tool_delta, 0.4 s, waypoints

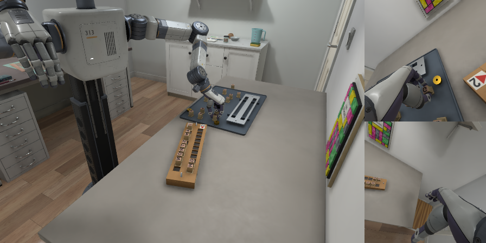R -311 173 512, 0 100 0, 73 0 -69, 96, tips 15 -12 123, 21 106 124, 4 106 125, -13 107 122, -28 104 102. L 167 546 993, 0 100 0, -97 0 25, 5, tips 15 -32 124, 16 -60 125, 7 -44 72, -9 -41 64, -21 -40 57. Base. Camera 1434, 0 50 86, 100 -1 0

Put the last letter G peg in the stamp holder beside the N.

R500500500 L500501474500500502495t501484495i503515494m500500495r500500495l500499497 B500500500
